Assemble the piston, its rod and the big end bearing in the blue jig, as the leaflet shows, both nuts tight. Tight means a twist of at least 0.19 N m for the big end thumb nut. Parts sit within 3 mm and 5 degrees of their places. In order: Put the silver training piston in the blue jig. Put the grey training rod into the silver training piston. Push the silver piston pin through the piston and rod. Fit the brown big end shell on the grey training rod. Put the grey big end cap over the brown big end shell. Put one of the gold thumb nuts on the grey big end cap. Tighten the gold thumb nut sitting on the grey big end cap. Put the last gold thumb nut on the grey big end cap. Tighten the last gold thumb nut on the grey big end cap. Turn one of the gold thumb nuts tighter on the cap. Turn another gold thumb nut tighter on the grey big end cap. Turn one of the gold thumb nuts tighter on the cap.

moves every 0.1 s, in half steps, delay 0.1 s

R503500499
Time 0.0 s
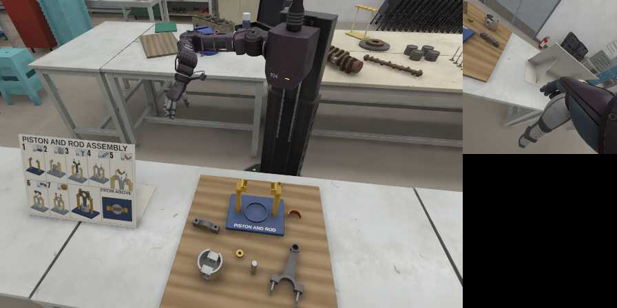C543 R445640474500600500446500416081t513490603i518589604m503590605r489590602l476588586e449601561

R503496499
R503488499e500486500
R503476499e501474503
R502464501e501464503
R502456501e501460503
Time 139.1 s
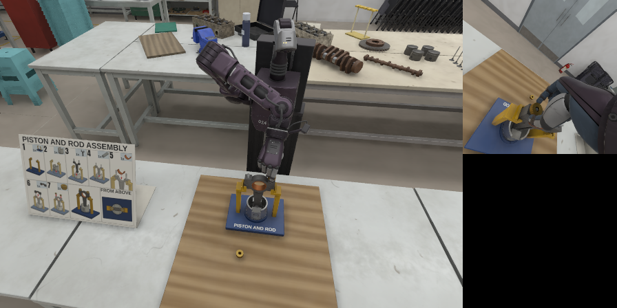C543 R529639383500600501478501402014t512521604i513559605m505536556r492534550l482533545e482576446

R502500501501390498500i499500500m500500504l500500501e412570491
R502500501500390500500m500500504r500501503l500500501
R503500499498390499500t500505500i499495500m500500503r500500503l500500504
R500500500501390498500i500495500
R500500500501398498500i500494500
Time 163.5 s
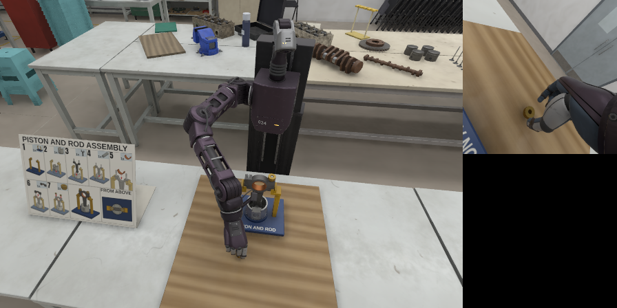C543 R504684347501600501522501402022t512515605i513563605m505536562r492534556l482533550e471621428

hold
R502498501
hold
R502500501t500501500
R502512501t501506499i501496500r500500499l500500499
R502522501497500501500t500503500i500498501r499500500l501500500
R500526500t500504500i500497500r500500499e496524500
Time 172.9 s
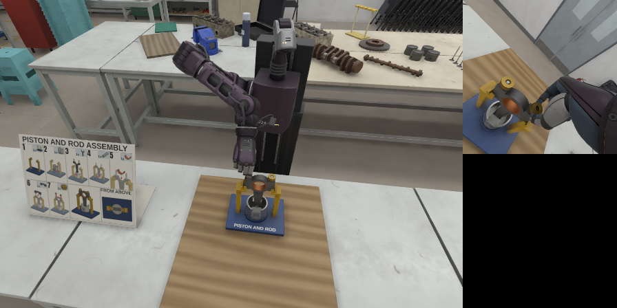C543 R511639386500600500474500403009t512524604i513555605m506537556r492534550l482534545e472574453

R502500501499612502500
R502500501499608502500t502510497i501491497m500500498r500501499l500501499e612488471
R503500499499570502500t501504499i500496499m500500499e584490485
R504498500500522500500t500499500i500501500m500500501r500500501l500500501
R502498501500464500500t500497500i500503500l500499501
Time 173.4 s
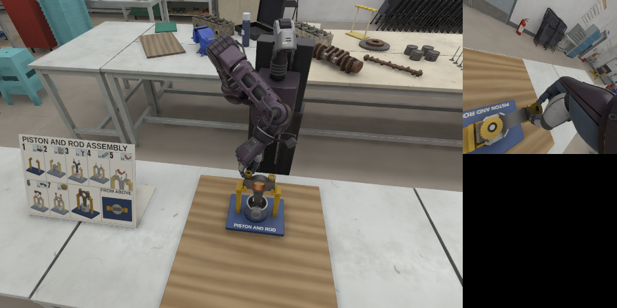C543 R511639386499600500412499453010t511523604i513555605m506537554r492535548l482534543e494571448

R499500502500418500500t501497500i501503500
R501500503500396500500i500502500e387518526
R501500503501390498500t500499500
R500500500501390498500i500501500m500500503r500500502l500500501
R502500501500390500500i500501500m500500505e400552519
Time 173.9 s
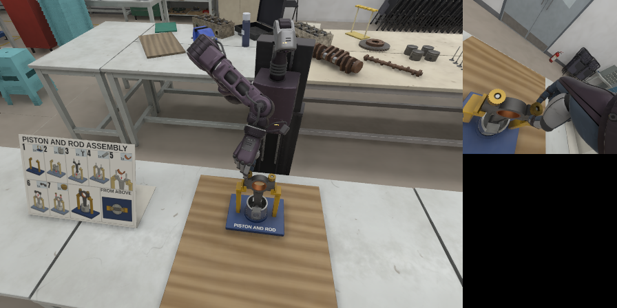C543 R511639386500600500461500408015t512520604i513558605m506537555r492534550l482533544e474574453

R504500502500392500500m500500505l501500504
R504500502500394500500m500500504r500500502
R501500498501396498500l500500502
R501500498501396498500t501501500i500498500r500500504l500500503
R503500499500394500500t501505500i500495500e488578459
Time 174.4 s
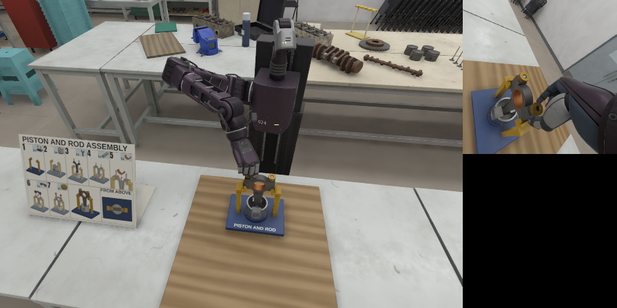C543 R511639386499600501556501417016t512519604i513559605m506537562r492534553l482533548e452592453

R502500501500392500500i500495500
R504500502498420499500t500504500i500494500
Rt500499500i500497499
R501500503500522500500t500505499i501494498r500500499l500500499e493484515
R501500503501572503500t500510497i501490497m500500498r500500497l500500498
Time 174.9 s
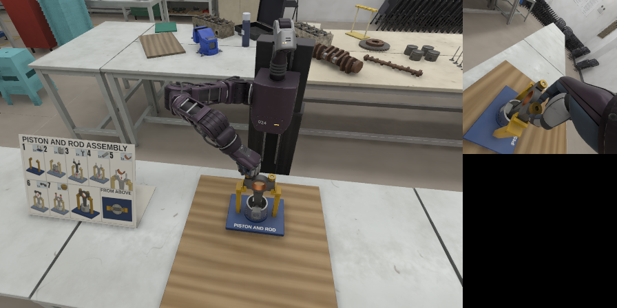C543 R511639386500600500597500474012t513522605i513555606m506537562r492534556l482533550e452605445

R501498503499600502500t501513497i502488497m500500497
R502498501498608499500l501500498
R504498502498606499500i502487496m500500497r500500498l501500498e534408537
R504498502499606502500r500500498
R504498502499606502500t503511497m500500497r500500498l500500498
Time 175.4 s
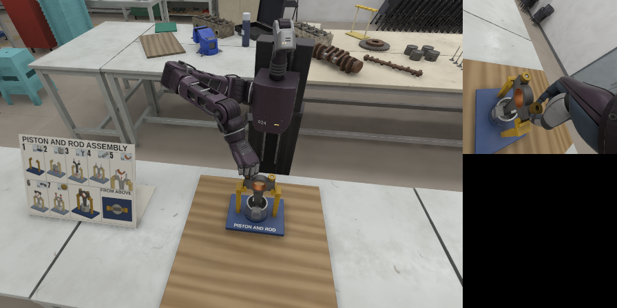C543 R511639386500600501548501412010t512524604i513555605m506537559r492534553l482533548e453590454

R502498501497608501500i501488497r500500498l500500498e590426499
R502498501497610501500
R502498501499610502500m500500498r500500498l500500498
R503500499499610502500
R503500499499612502500
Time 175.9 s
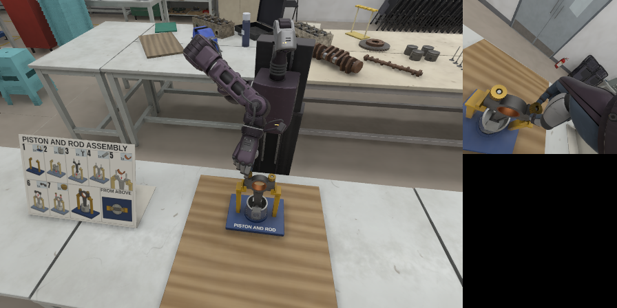C543 R511639386500600500453500412010t512523604i513554606m506537556r492534550l482533545e476573453

R504498502499590502500t501507498i501494498e587496473
Rt500501500i500499500m500500501r500500501l500500501
R502498501t501498500i500502500
Rt501496500i500504500
R502500501
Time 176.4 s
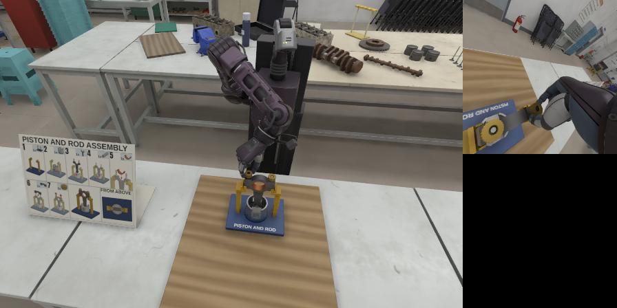C543 R511639386499600500411499453012t511522604i512556606m506537555r492534549l482533545e493572447

hold
Rt501500500i500502500m500500503r500500502l500500501
Ri500501500m499500505r500500503l500500503
R502500501498494499500m499500505r500500503
R502498501499458497500m500500502r500501503l500500503
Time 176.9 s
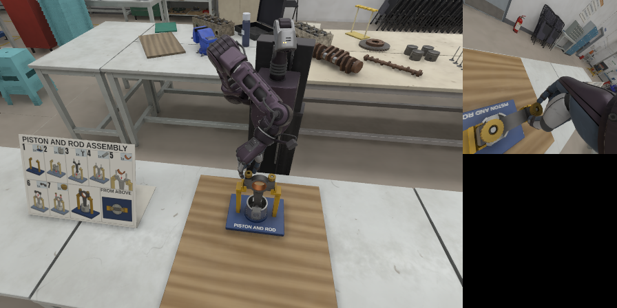C543 R511639386499600500412499453016t513519604i512560606m506537558r492534551l482533546e493572447

R501496503501416498500i500499500m500500502r500500503
R500498504500396500500m500500502e390520530
R501500503498390499500l501500501
R500500500498390499500
R502498501500390500500e402556518
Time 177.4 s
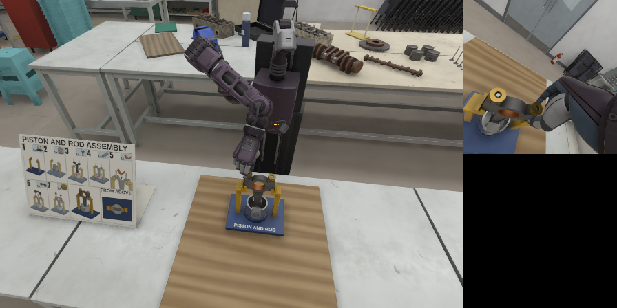C543 R511639386500600500475500403016t513519604i513559606m505536562r492534555l482533550e466578454

R503498499500392500500
R503500499500392500500
R501502498500396500500
R501500498500396500500t500502500i500496499
R503500499500392500500t500504500i500494500e495574456
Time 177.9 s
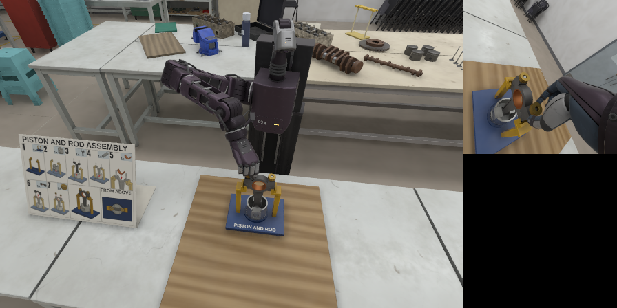C543 R511639386500600500566500425016t513519604i513559606m505536562r492534555l483533550e450599451

R504500502500390500500t500504500
R504500502498422499500t500504500i500501500
R504500502498470499500t500501500i501496499
R501500503499530502500t500505499i501492498m500500499r499500499
R501500503501578503500t500508498i501489497m500500497r500500497l500500498e478456545
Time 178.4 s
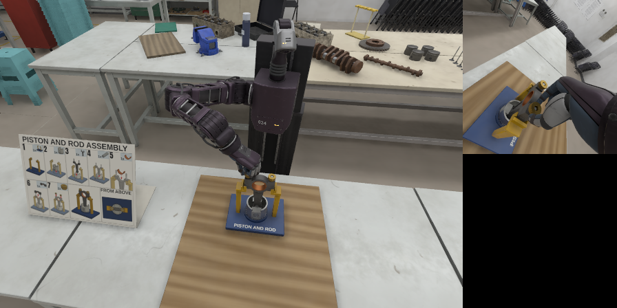C543 R511639385501600500598499479012t513522605i513556606m505537562r492534555l483533550e453608443

R501498503500602500500t501507498i501492498
R503498503500606500500t502507498i501491498m500500497l500500498e505418548
R504498502500604500500t503508498i502490497m500500497r500500498l500500498
R504498502498604499500t503510498i502488497r500500498
R505498502498606499500t503511497i502488496m500500497r500500498l500500498e571414512
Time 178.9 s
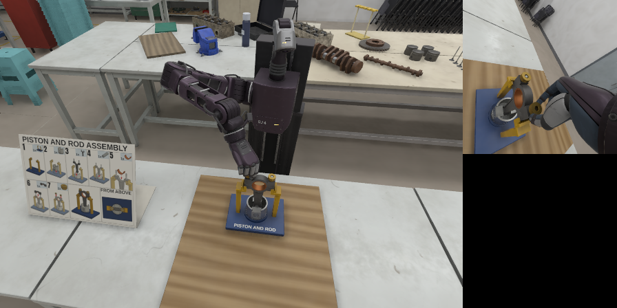C543 R511639386500600501549501413010t512523604i513555605m505537558r492533552l482533547e453591454

R505498502500610500500r500500498
R505498502499610502500t504511497m500500498r500500498l500501498e602438489
R504498502499610502500m500500498r500500498
R504498502499610502500e607470471
R504498500499610502500
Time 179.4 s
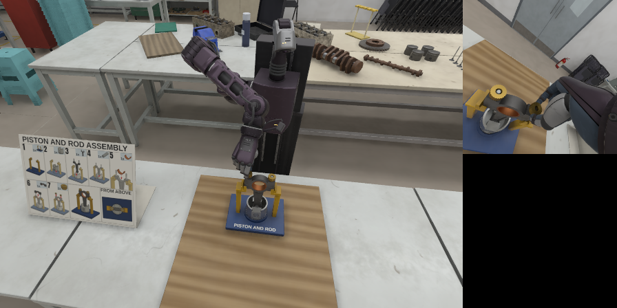C543 R511639386501600500445501416010t511523604i513554605m505537554r492533549l482534544e481572451

R504498500499586502500t502506499i500494499e589492477
Rt499500500i500500501m500500501
R504498500499484502500t500498500i500502500
R502500501499432502500t501497500i501502499
R499500502500402500500e396516526
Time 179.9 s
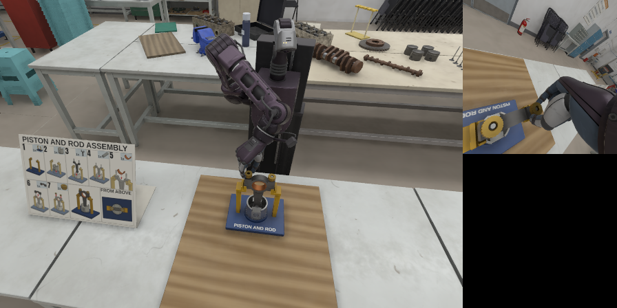C543 R511639386501600500416501445012t511523604i513557606m505537554r492533549l482534544e490571449

R499498502498392499500r500500501
R500498500498392499500
R502500501500390500500m500500502r500500502l500500501
R502500501500392500500i499501500m500500504
R502500501500394500500m500500505r499501504l501498503e428572500
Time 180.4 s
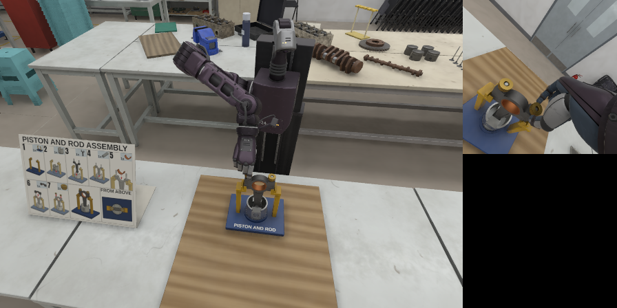C543 R511639386500600500498500400014t512520604i514558605m505537555r492533550l482534544e462580454

R503500499500396500500t501499500m500500505
R503500497498396499500m500499503l500499503
R501500498498394499500t501504500i500497500m500500503r500500503l500500503
R500500500500392500500e509568451
R504500502500410500500i500497500
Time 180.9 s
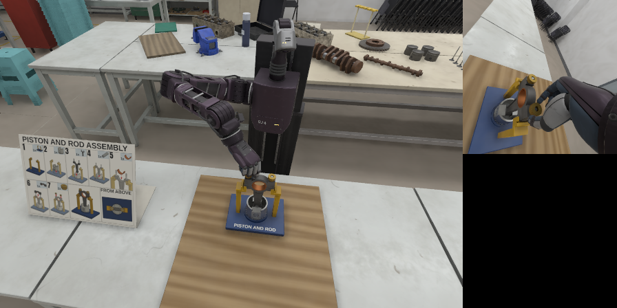C543 R511639386501600500587500450013t513521604i513558605m505536562r492534555l482532549e451605446

R505500502497452501500t500503500i500501500
R504500502497504501500t500502500i500498500
R502500501499560502500t500507499i501494499m500500498r500500498l500500499e481470533
R504500502502594501500t500511497i501489497m500500497l500500498
R503498503500604500500t501511497r500500497l501500498e497424551
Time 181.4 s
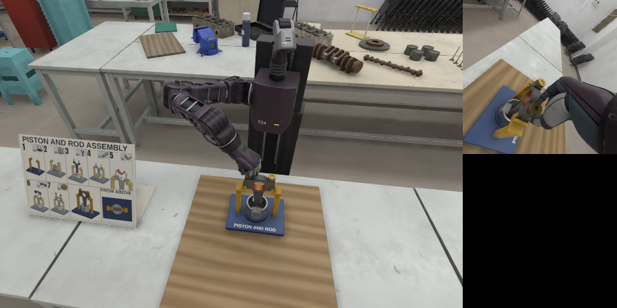C543 R511639385500600500592500461011t513523604i513556605m505536562r492534555l482533550e451605446

R504498502500604500500t503512497i501489497m500500497l501500498
R505498502500604500500r500500498l501500498
R505498502500606500500t504511497m500500497r500500498l500500498e564410518
R504498502500608500500m500500497r500500498l500500498
R504498502499610502500
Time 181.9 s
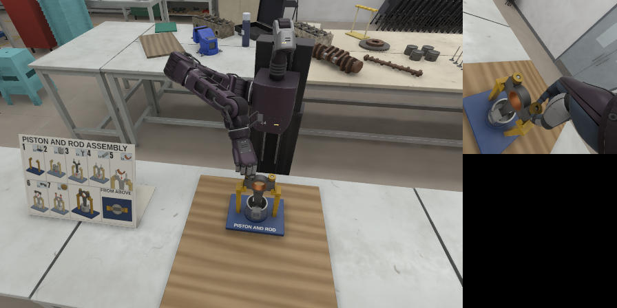C543 R511639386501600501520501402009t511524604i513555605m506536558r492534552l483533546e458583455

R504498500499610502500t505511497m500500497r500500498l500501498e605448481
R504498500499610502500
R504498500499608502500
R504500500501598503500t503508498i501493498r500500499e601492471
R504500500501556503500t500502500i500498500r500500501
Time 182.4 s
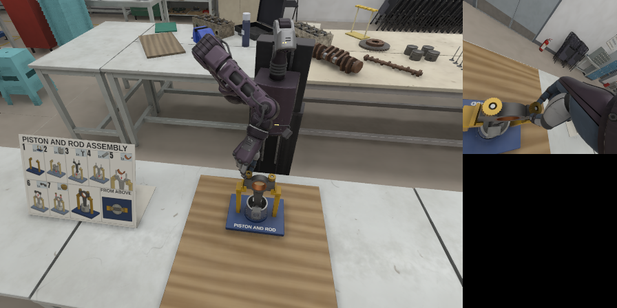C543 R511639386502600499428501431009t512524604i513555605m506537554r492534549l482534544e484572450

R504498500t500499500i500501500m500500501r500500501l500500501
Rt500497500i500502500
hold
hold
Rt501499500m500500501r500500501
